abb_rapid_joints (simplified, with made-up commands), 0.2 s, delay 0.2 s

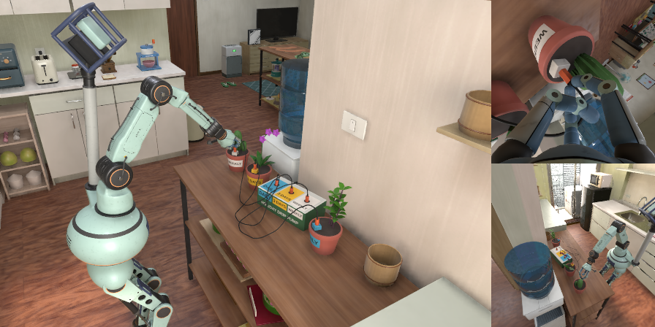R joints -10 23 107 100 12 -118, 617 165 158, 65 33 -69, 58 38 73, 14, tips 0 27 99, 10 0 144, -8 -2 142. Torso joints 284. Base. Camera -182 -1401 1017, 42 77 -48, 88 -48 1
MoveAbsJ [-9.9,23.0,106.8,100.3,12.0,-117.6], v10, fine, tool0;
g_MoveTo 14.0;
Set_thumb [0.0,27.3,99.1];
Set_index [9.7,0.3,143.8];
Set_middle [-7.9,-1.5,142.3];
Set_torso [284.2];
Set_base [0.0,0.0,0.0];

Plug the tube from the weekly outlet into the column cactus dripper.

MoveAbsJ [-9.9,22.9,107.0,100.2,12.0,-117.5], v10, fine, tool0;
g_MoveTo 28.2;
Set_thumb [0.0,28.0,100.6];
Set_index [19.6,7.3,144.2];
Set_middle [-19.3,7.4,144.1];
Set_base [-0.1,0.1,0.0];
